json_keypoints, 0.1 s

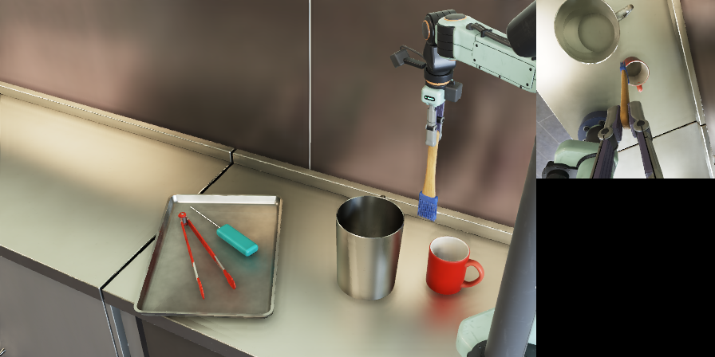R 295 7 371, 4 -9 -100, 50 -86 9, 8. Camera -482 628 975, 75 -30 -58, -40 -92 -4
{"arm": {"points": [289.9, 17.5, 490.2, 287.7, 19.1, 369.4, 301.6, -4.9, 372.0]}}

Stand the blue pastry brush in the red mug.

{"arm": {"points": [274.3, -15.9, 454.1, 274.0, -16.5, 333.7, 283.9, -33.7, 335.4]}}
